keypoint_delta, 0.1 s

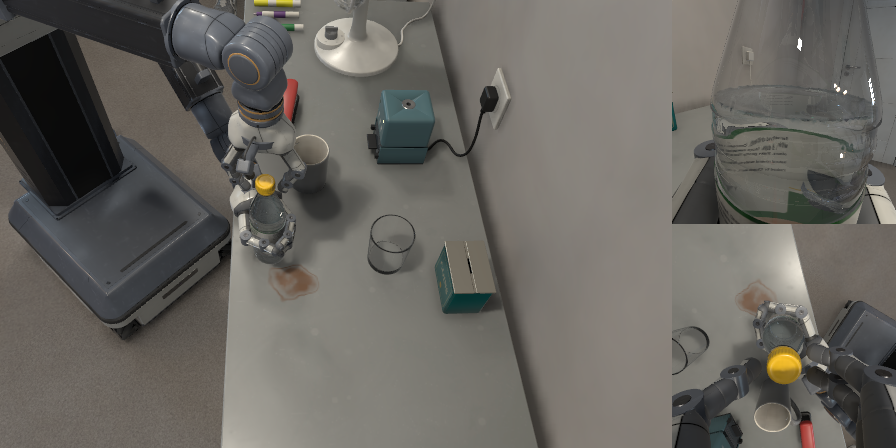R -63 674 516, -1 100 0, -98 -1 19, 39, tips 0 -29 145, 12 28 147, -12 28 147. L -43 806 474, 41 0 -91, -91 0 -41, 0, tips 0 7 141, 12 -3 142, -12 -3 142. Camera 892, 6 84 55, 100 -7 0

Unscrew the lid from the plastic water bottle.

R500502500505500499496500501t500500500i500501500m500501500 L501501500499500500499500500t500488495i500506498m500506498
